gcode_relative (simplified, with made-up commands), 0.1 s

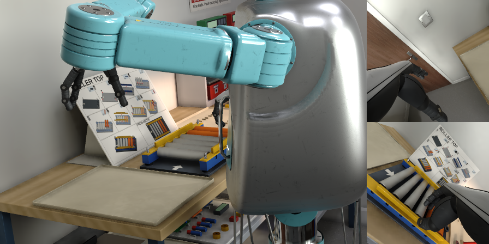R 197 -527 106, 1 -2 -100, 94 -35 1, 34, tips 15 23 124, 21 71 126, 4 72 125. L 412 89 336, 0 0 -100, -100 0 0, 96, tips 15 12 123, 21 -106 124, 4 -106 125. Base. Camera -1 1318 623, 18 -95 -26, -98 -16 -8

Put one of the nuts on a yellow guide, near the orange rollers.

T1 G91 G1 X0.6 Y-5.3 Z1.6 A0.0 B0.0 C0.0 S34.0
